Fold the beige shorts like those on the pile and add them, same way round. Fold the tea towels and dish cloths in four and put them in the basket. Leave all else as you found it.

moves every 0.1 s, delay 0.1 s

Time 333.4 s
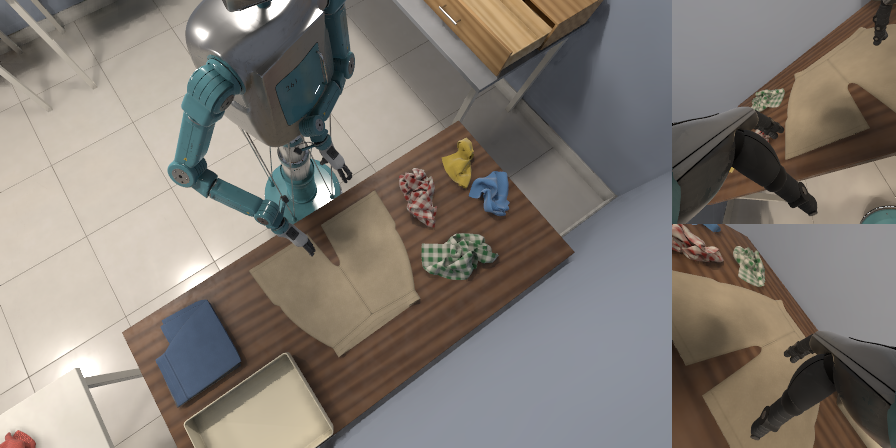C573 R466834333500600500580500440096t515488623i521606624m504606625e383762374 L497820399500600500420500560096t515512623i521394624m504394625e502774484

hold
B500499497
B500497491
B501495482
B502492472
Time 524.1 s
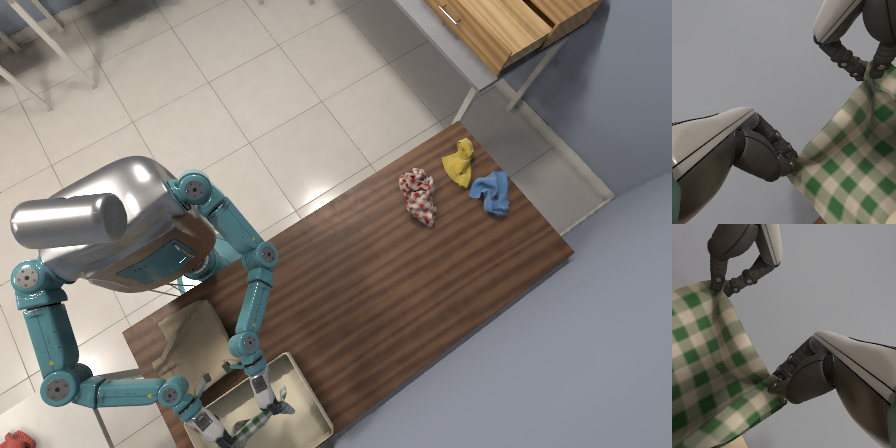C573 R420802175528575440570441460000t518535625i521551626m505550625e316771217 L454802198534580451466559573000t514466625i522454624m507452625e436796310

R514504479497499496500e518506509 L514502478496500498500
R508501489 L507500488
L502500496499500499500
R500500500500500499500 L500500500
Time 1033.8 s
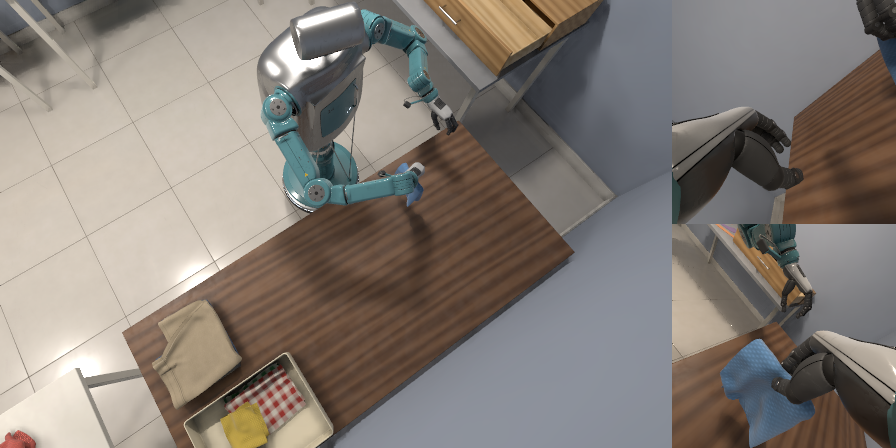C573 R571823393506600507568491573000t517542622i519558625m505555624e484791365 L607825448531591472433542561037t515479625i521428625m504427625e578813547

B494450523
B493443526
B493438529
B493436530
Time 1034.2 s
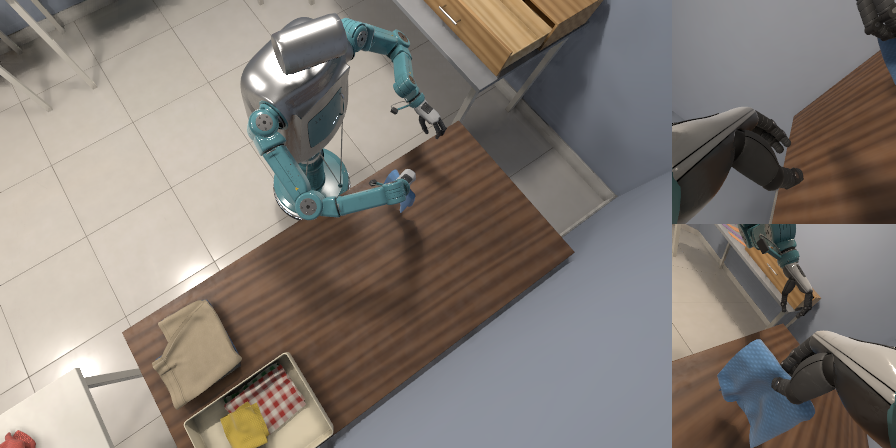C573 R563823386506600507564491577000t517542622i519558625m505555624e476791352 L596825444533591473430542557037t515479625i521428625m504427625e558813540

B493436530
B493439529
B494443527
B495450524
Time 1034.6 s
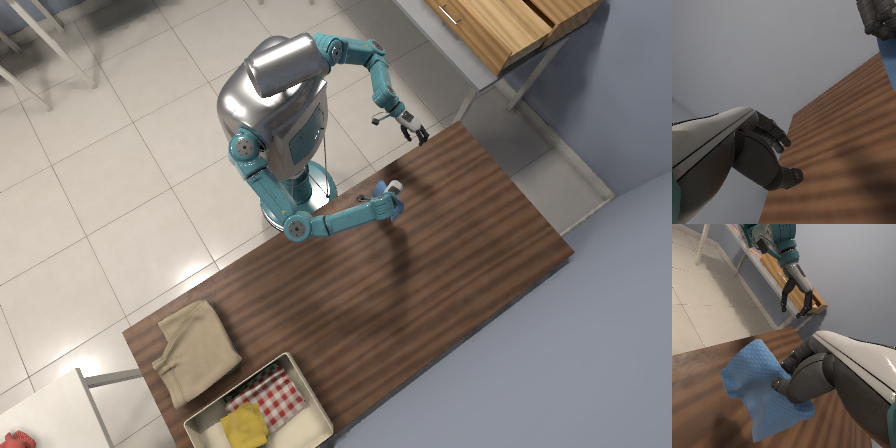C573 R549823374505600508555491583000t517542622i519558625m505555624e468791334 L576825435536591477424542550037t515479625i521428625m504427625e533813528

B495458520
B496468515
B497480510
B499491505
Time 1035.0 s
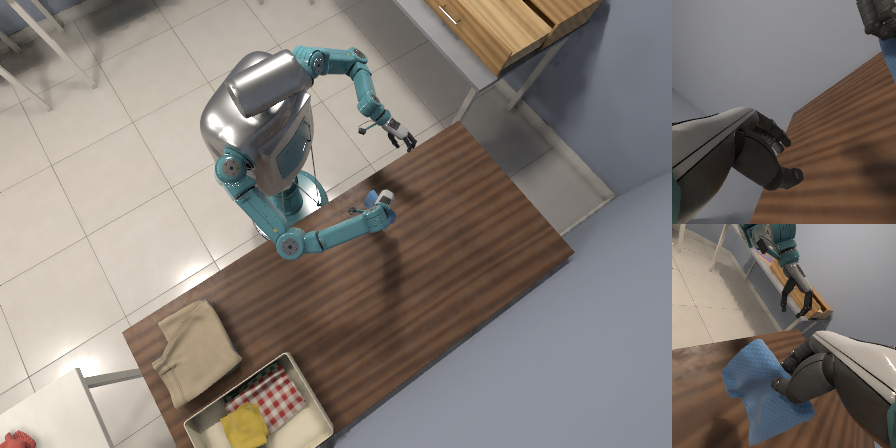C573 R542823365505600508550491586000t517542622i519558625m505555624e463791321 L565825428537591479421542545037t515479625i521428625m504427625e516813519

B497492504
B493483509
B488469517
B484456523
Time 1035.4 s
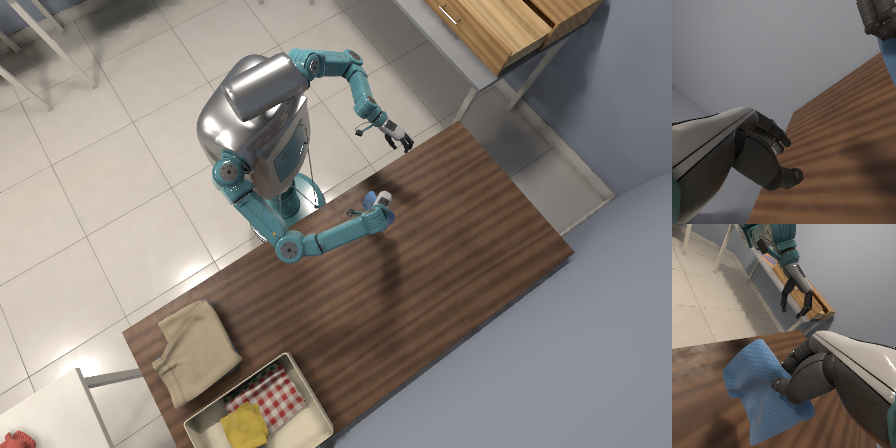C573 R540823365504600508548491587000t517542622i519558625m505555624e462791317 L562825427537591480420542543037t515479625i521428625m504427625e510813516

B481448527
B480444529
B480444529
B482449526
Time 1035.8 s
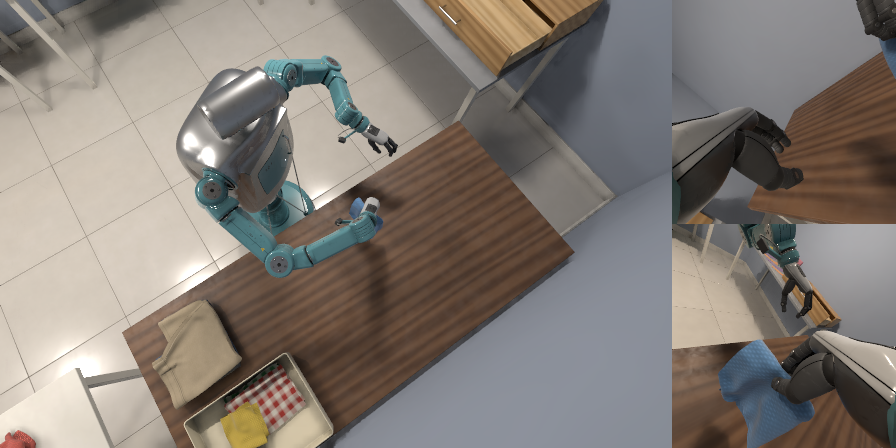C573 R528823358504600508542491590000t517542622i519558625m505555624e454791305 L545825422539591483417542537037t515479625i521428625m504427625e487813507

B485457522
B489468517
B493482511
B496492505
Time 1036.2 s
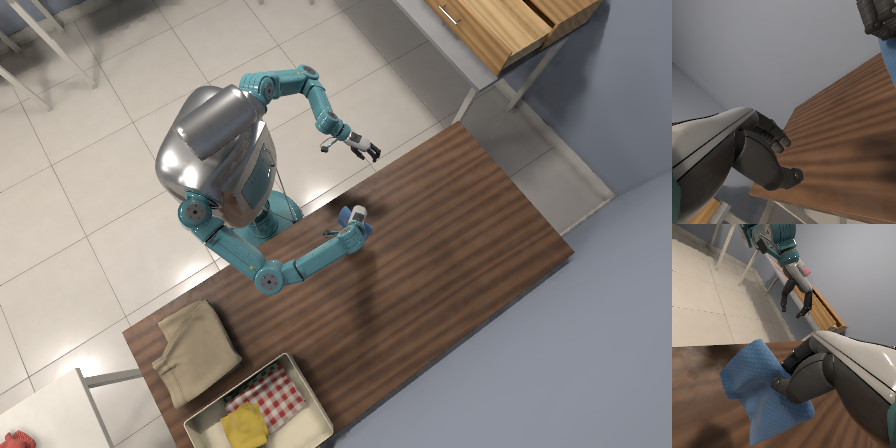C573 R517823350504600509535491593000t517542622i519558625m505555624e448791293 L530825416540591486415542531037t515479625i521428625m504427625e466813497

B495491505
B489480511
B481466519
B476455525
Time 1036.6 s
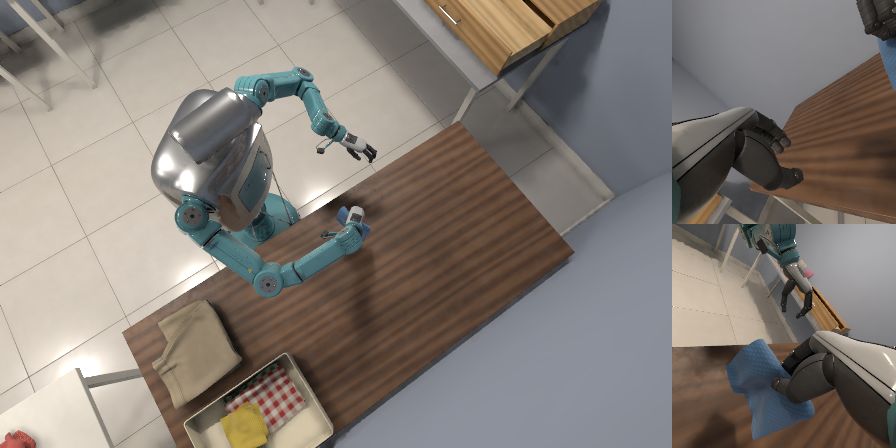C573 R515823350503600509533491594000t518542622i519558625m505555624e445791290 L526825416540591486414542529037t515479625i521428625m504427625e459813494

B473449528
B472448529
B473450528
B476456525
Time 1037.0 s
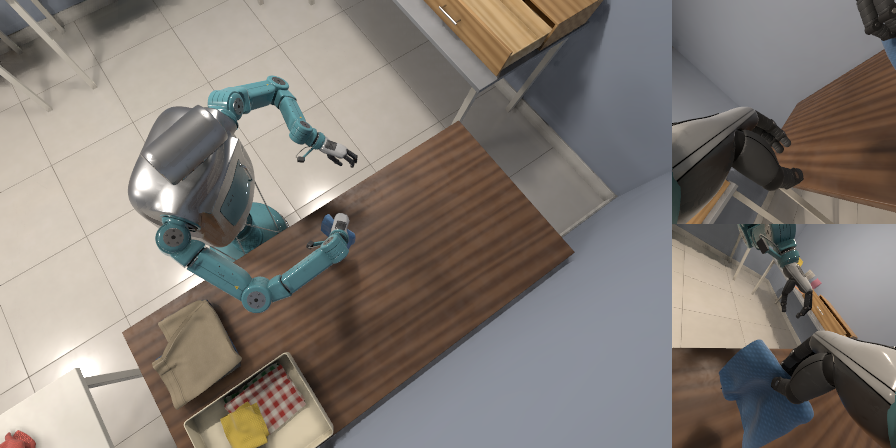C573 R501823343502600509525491596000t518542622i519558625m505555624e437791278 L506825409541591490412542522037t515479625i521428625m504427625e434813483

B481465520
B487476513
B494489506
hold
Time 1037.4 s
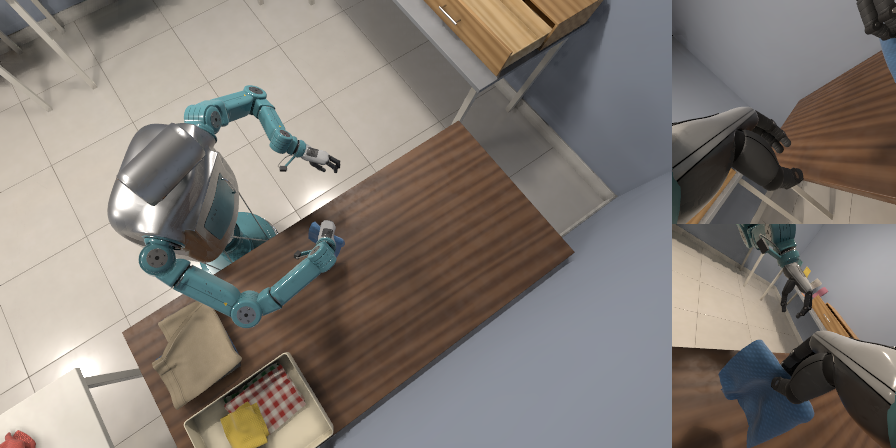C573 R490823337502600509519491598000t518542622i519558625m505555624e431791269 L492825403542591493411542517037t515479625i521428625m504427625e416813473

hold
hold
hold
hold
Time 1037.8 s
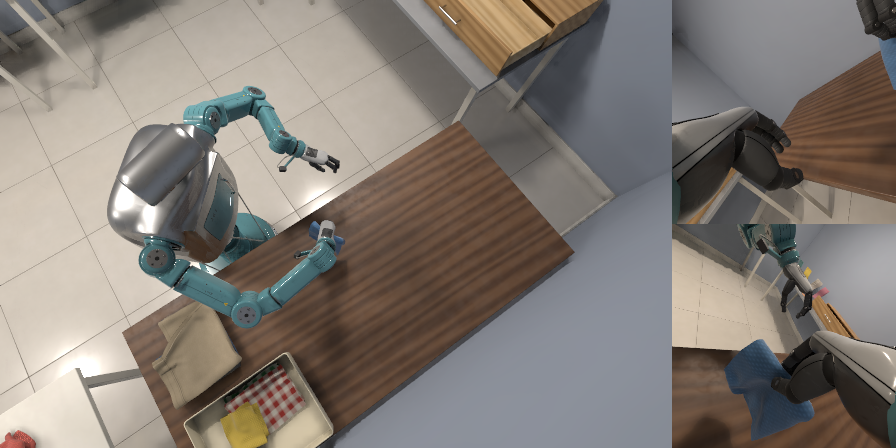C573 R490823337502600509519491598000t518542622i519558625m505555624e431791269 L492825404542591493411542517037t515479625i521428625m504427625e415813473

hold
hold
hold
hold
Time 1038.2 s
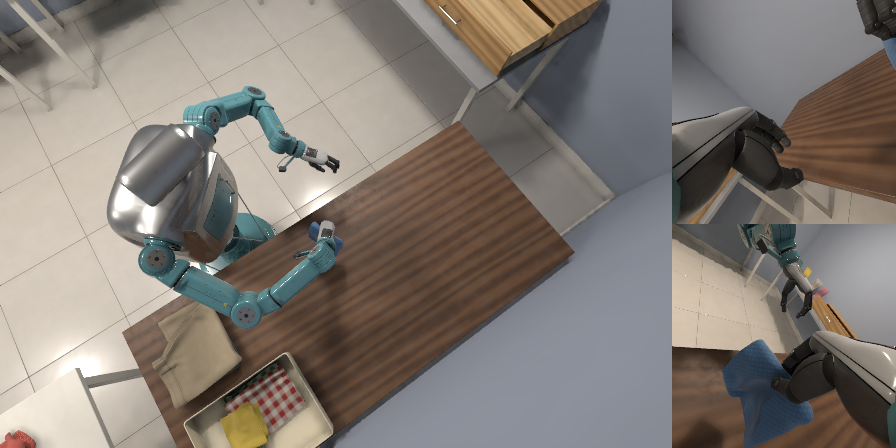C573 R490823337502600509519491598000t518542622i519558625m505555624e431791268 L492825404542591493411542517037t515479625i521428625m504427625e415813473

hold
hold
hold
hold
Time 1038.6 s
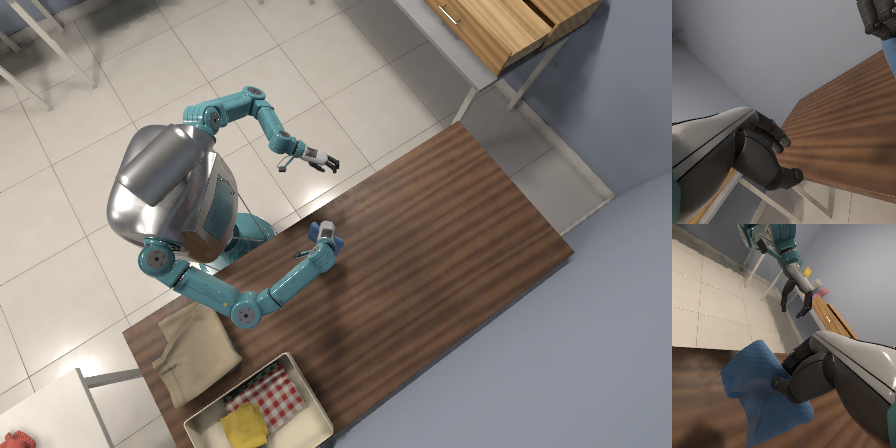C573 R490823337502600509519491598000t518542622i519558625m505555624e431791268 L492825403542591493411542517037t515479625i521428625m504427625e415813473

hold
hold
hold
hold
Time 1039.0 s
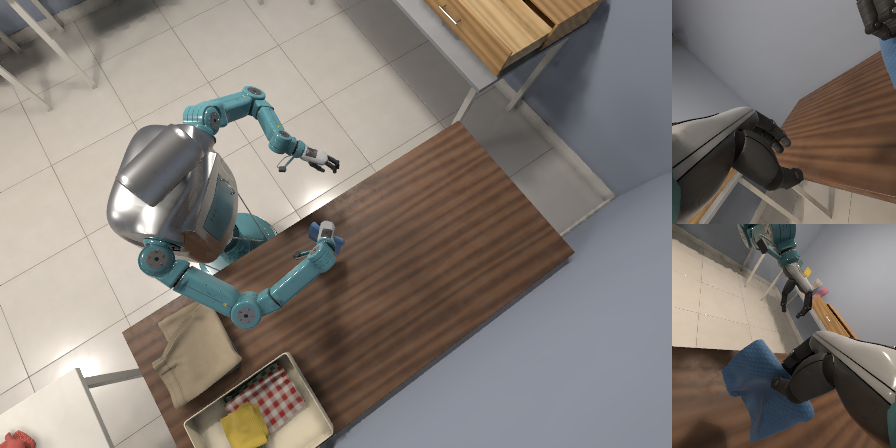C573 R490823337502600509519491598000t518542622i519558625m505555624e431791268 L492825403542591493411542517037t515479625i521428625m504427625e415813473

hold
hold
hold
hold
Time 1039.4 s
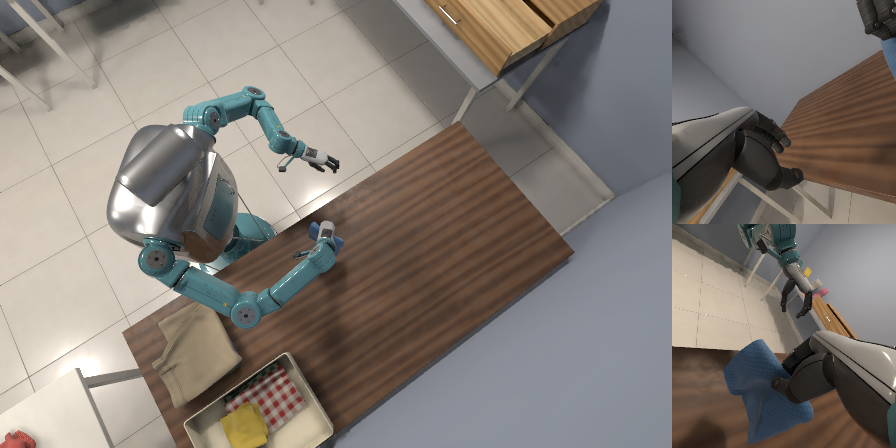C573 R490823337502600509519491598000t518542622i519558625m505555624e431791268 L492825403542591493411542517037t515479625i521428625m504427625e415813473

hold
hold
hold
hold
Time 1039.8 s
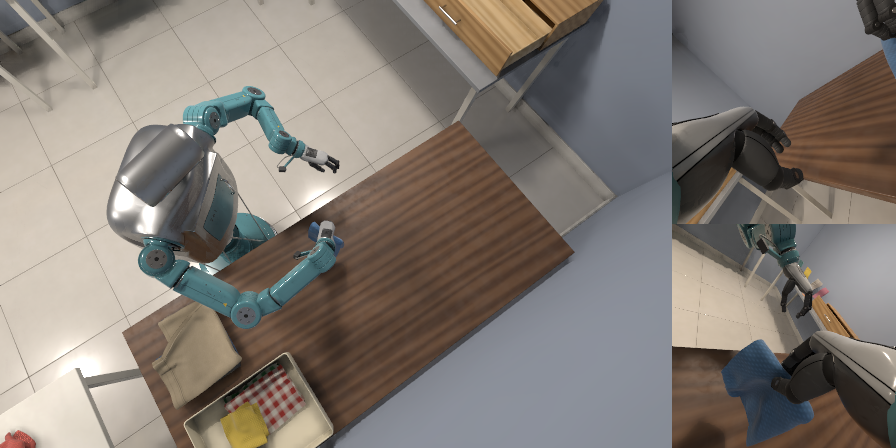C573 R490823337502600509519491598000t518542622i519558625m505555624e431791268 L492825403542591493411542517037t515479625i521428625m504427625e415813473

hold
hold
hold
hold
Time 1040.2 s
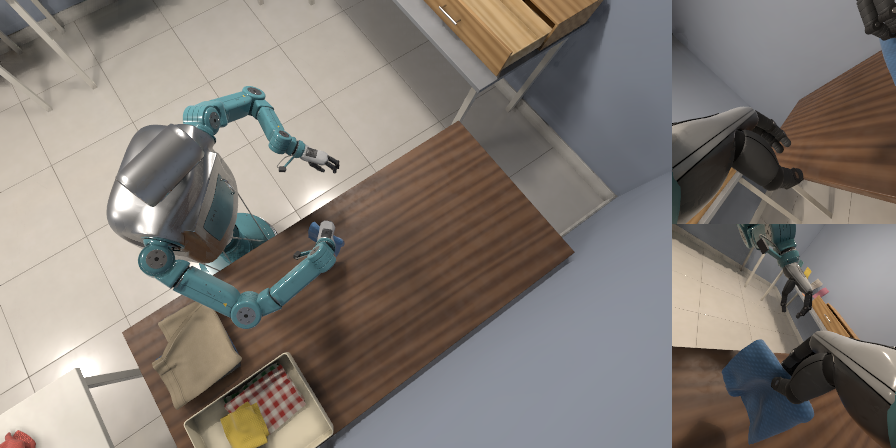C573 R490823337502600509519491598000t518542622i519558625m505555624e431791268 L492825403542591493411542517037t515479625i521428625m504427625e415813473

hold
hold
hold
hold
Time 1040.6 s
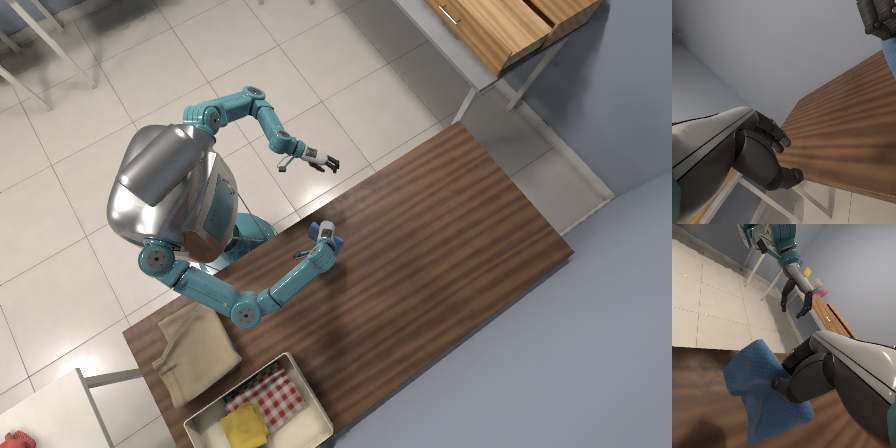C573 R490823337502600509519491598000t518542622i519558625m505555624e431791268 L492825403542591493411542517037t515479625i521428625m504427625e415813473

hold
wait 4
R496497488500502500500
R492493475500504499500
R489490463500506499500
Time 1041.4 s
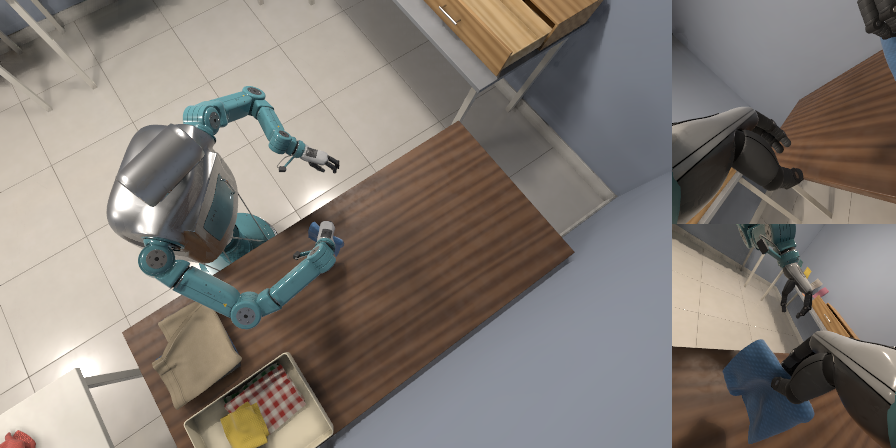C573 R490822335502600509520491598000t518542622i519558625m505555624e430791267 L492825404542591493411542517037t515479625i521428625m504427625e415813473

R487489456500507499500
R485488453500508500500
R484488453500508500500
R485489453500508499500
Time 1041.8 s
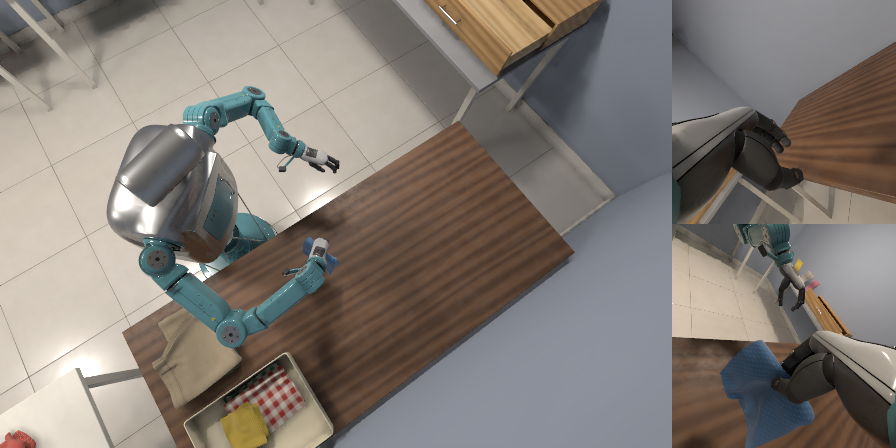C573 R485818318505600509530490595000t518542622i519558625m505555624e420791253 L492825403542591493411542517037t515479625i521428625m504427625e415813473

R485490452500508499500e468490470
R484491452499508500500
R484491453499508500500
R483493453500508499500
